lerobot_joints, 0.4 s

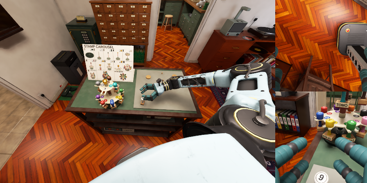R joints 82 76 -125 96 5 53 139, 423 -224 129, 21 94 -26, 98 -22 0, 36, tips 19 -26 131, 19 26 131, -19 26 131, -19 -27 131. L joints 37 129 -21 113 -53 97 -85, 292 449 399, 0 0 -100, 0 -100 0, 112, tips 19 66 131, 19 -66 131, -19 -66 131, -19 66 131. Torso joints 750. Base. Head -26 52. Camera 119 -33 622, 55 -27 -79, -44 -90 0
{"right_j1.pos": 82.4, "right_j2.pos": 75.8, "right_j3.pos": -124.5, "right_j4.pos": 96.0, "right_j5.pos": 5.5, "right_j6.pos": 52.9, "right_j7.pos": 139.0, "right_grip.pos": 33, "right_thumb_x.pos": 18.7, "right_thumb_y.pos": -26.3, "right_thumb_z.pos": 131.2, "right_index_x.pos": 18.6, "right_index_y.pos": 26.4, "right_index_z.pos": 130.7, "right_middle_x.pos": -18.6, "right_middle_y.pos": 26.2, "right_middle_z.pos": 131.3, "right_ring_x.pos": -18.6, "right_ring_y.pos": -26.6, "right_ring_z.pos": 131.2, "left_j1.pos": 37.3, "left_j2.pos": 129.4, "left_j3.pos": -21.1, "left_j4.pos": 113.1, "left_j5.pos": -53.0, "left_j6.pos": 97.0, "left_j7.pos": -84.7, "left_grip.pos": 100, "left_thumb_x.pos": 18.6, "left_thumb_y.pos": 66.1, "left_thumb_z.pos": 131.0, "left_index_x.pos": 18.6, "left_index_y.pos": -66.1, "left_index_z.pos": 131.0, "left_middle_x.pos": -18.6, "left_middle_y.pos": -66.1, "left_middle_z.pos": 131.0, "left_ring_x.pos": -18.6, "left_ring_y.pos": 66.1, "left_ring_z.pos": 131.0, "t1.pos": 750.0, "forward.pos": 0.0, "left.pos": 0.0, "turn_left.pos": 0.0, "pan.pos": -25.9, "tilt.pos": 52.5}

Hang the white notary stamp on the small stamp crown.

{"right_j1.pos": 79.4, "right_j2.pos": 73.1, "right_j3.pos": -124.2, "right_j4.pos": 92.6, "right_j5.pos": 8.0, "right_j6.pos": 54.5, "right_j7.pos": 135.7, "right_grip.pos": 33, "right_thumb_x.pos": 18.7, "right_thumb_y.pos": -25.9, "right_thumb_z.pos": 131.2, "right_index_x.pos": 18.6, "right_index_y.pos": 26.8, "right_index_z.pos": 130.7, "right_middle_x.pos": -18.6, "right_middle_y.pos": 26.5, "right_middle_z.pos": 131.3, "right_ring_x.pos": -18.6, "right_ring_y.pos": -26.5, "right_ring_z.pos": 131.3, "left_j1.pos": 37.2, "left_j2.pos": 129.4, "left_j3.pos": -21.0, "left_j4.pos": 113.1, "left_j5.pos": -53.0, "left_j6.pos": 97.0, "left_j7.pos": -84.7, "left_grip.pos": 100, "left_thumb_x.pos": 18.6, "left_thumb_y.pos": 66.1, "left_thumb_z.pos": 131.0, "left_index_x.pos": 18.6, "left_index_y.pos": -66.1, "left_index_z.pos": 131.0, "left_middle_x.pos": -18.6, "left_middle_y.pos": -66.1, "left_middle_z.pos": 131.0, "left_ring_x.pos": -18.6, "left_ring_y.pos": 66.1, "left_ring_z.pos": 131.0, "t1.pos": 749.9, "forward.pos": 0.0, "left.pos": 0.0, "turn_left.pos": 0.0, "pan.pos": -25.8, "tilt.pos": 52.5}
